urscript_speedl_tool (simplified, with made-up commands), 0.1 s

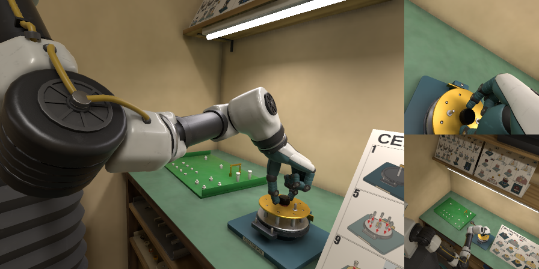R 193 226 473, 0 100 0, 95 0 32, 15, tips 13 25 124, 18 67 125, 7 45 70, -10 42 62, -21 41 55. Base. Camera 323, 1 19 98, 100 -4 0

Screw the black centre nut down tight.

speedl(in_tool([0.000, 0.000, 0.000, 0.00, 0.00, 0.00]), a=5)
rq_move(235)
set_thumb([-0.040, 0.029, -0.002])
set_index([0.033, -0.025, -0.001])
set_middle([0.000, 0.000, 0.000])
set_ring([0.000, 0.000, 0.000])
set_little([0.000, 0.000, 0.000])
set_base([0.000, 0.000, 0.00])
